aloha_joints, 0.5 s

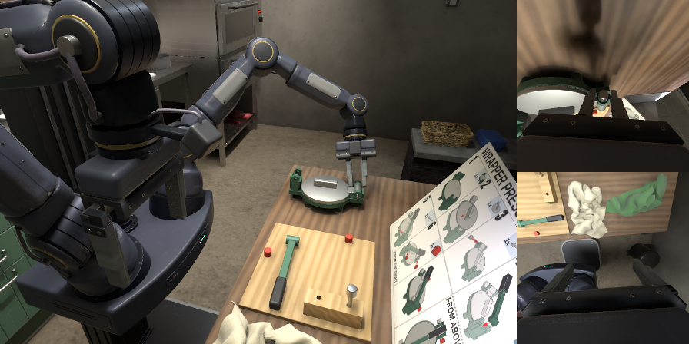R joints 2 -8 7 92 -19 97 3, 326 -300 297, 0 0 -100, 0 -100 0, 110. L joints 37 39 19 75 8 63 61, 554 325 50, 20 -57 -80, 98 5 21, 27. Torso joints 455. Base. Camera 544 -548 562, -28 82 -50, 95 31 -1
[0.640, 0.686, 0.327, 1.303, 0.133, 1.097, 1.066, 0.24, 0.041, -0.133, 0.129, 1.599, -0.334, 1.699, 0.047, 1.00, 0.455, 0.000, 0.000, 0.000]

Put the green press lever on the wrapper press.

[0.670, 0.639, 0.377, 1.251, 0.102, 1.229, 1.019, 0.42, 0.041, -0.133, 0.129, 1.597, -0.334, 1.701, 0.047, 1.00, 0.454, 0.000, 0.000, 0.000]
